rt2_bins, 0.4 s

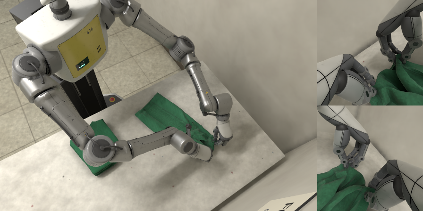R 766 32 56, -5 17 -98, 96 29 0, 0, tips 19 50 130, 21 64 135, 6 62 134, -11 59 131. L 793 135 53, -6 -11 -99, -87 49 0, 0, tips 18 -48 132, 26 -61 135, 6 -59 135, -11 -54 131. Base. Camera 748 -371 1165, -25 39 -89, 81 58 3

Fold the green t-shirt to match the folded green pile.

0 125 118 137 122 126 113 255 128 128 128 128 128 128 128 128 128 128 128 128 122 127 137 131 124 130 255 128 128 128 128 128 128 128 128 128 128 128 128 128 128 128
